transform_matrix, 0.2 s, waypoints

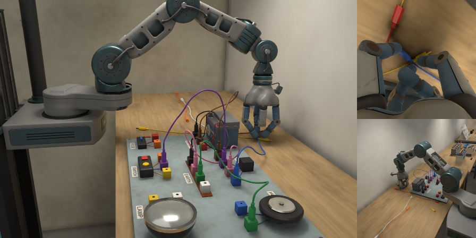R 674 -128 877, -1 -11 -99, -25 -96 10, 10, tips 0 -52 158, 15 0 156, 0 -23 109, -13 0 158. Base. Camera 250 -1026 1247, 16 93 -32, 99 -17 1
matrix: 0.967 -0.253 -0.012 0.674 -0.253 -0.962 -0.105 -0.128 0.016 0.105 -0.994 0.877; gripper: 0.010; thumb: 0.000 -0.052 0.158; index: 0.015 0.000 0.156; middle: 0.000 -0.023 0.109; ring: -0.013 0.000 0.158
base: 0.000 0.000 0.000

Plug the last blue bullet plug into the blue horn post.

matrix: 0.968 -0.251 -0.031 0.671 -0.253 -0.962 -0.103 -0.128 -0.004 0.108 -0.994 0.871; index: 0.011 0.000 0.156; middle: 0.000 -0.023 0.110; ring: -0.008 0.000 0.156
